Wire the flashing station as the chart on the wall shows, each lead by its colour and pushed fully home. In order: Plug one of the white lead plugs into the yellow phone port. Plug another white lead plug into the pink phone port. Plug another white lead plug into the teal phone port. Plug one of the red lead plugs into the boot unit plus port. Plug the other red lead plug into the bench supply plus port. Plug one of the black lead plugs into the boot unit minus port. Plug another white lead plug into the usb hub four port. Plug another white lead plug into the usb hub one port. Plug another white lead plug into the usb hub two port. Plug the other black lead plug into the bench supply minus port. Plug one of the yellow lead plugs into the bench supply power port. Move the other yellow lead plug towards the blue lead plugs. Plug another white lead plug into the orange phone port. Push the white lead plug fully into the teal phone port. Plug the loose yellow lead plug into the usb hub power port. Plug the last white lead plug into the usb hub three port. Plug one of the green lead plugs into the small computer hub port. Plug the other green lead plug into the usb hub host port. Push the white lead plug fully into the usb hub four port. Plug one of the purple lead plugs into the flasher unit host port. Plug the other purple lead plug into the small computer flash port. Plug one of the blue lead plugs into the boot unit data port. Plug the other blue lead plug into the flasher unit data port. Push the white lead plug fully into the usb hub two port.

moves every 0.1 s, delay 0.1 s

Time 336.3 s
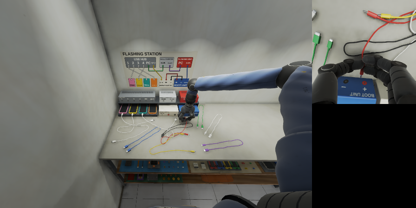C540 R566680406501600499400501494000t500488659i515506658m485510660e644547350

R496500502501496500500
hold
hold
hold
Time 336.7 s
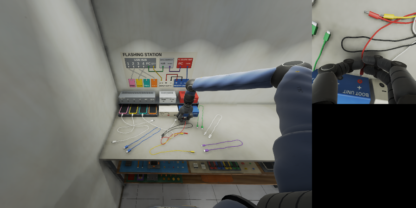C540 R564682407501600499401501487000t500488658i515506658m485510660e642547352

hold
hold
R499499503505500500500
R499500506508499500500
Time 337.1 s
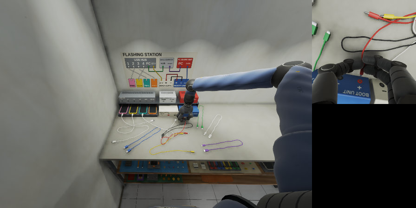C540 R564682408501600500401501487000t500488659i515505658m485510660e642547352

R499501504506499500500
R499501504
R499501504
R499501503
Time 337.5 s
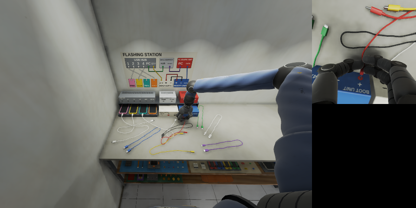C540 R564683411501600507401501486000t500488659i515505658m485510660e643548351

hold
hold
hold
hold
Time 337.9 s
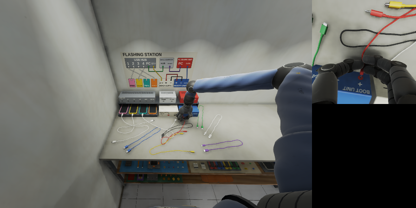C540 R564683411500600507401501486000t500488658i515505658m485510660e643548351

hold
hold
R499500501
R499501502
R499501502
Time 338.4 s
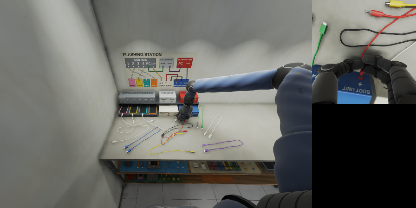C540 R564684412500600507401501486000t500488658i515505658m485510660e643548352

R499501501500500501500
R499500501
R500499501
R499498502
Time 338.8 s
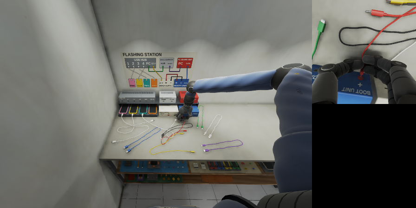C540 R564685413500600507401501486000t500488659i515505658m485510660e643549352

R499498502
hold
hold
hold
